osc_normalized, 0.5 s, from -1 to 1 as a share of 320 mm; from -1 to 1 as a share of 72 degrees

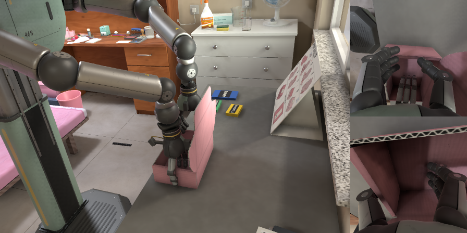R 626 -79 783, 10 -2 -99, 1 100 -2, 83, tips 0 -52 144, 23 47 145, 0 48 147, -23 54 147. L 614 104 848, 0 0 -100, 100 1 0, 40, tips 0 29 144, 23 -27 146, 0 -29 145, -23 -27 146. Base. Camera 935 -778 1439, -35 80 -49, 93 35 -10

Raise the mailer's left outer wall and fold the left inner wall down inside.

[0.001, 0.000, -0.001, 0.000, 0.000, 0.000, -0.28, 0.000, 0.000, 0.000, 0.000, 0.000, 0.000, 0.000, 0.000, 0.000, 0.000, 0.000, 0.000, 0.003, 0.000, -0.003, 0.000, 0.000, 0.000, 0.60, 0.000, -0.027, -0.003, 0.000, 0.014, 0.000, 0.000, 0.004, 0.001, 0.000, 0.013, 0.000, 0.000, 0.000, 0.000]
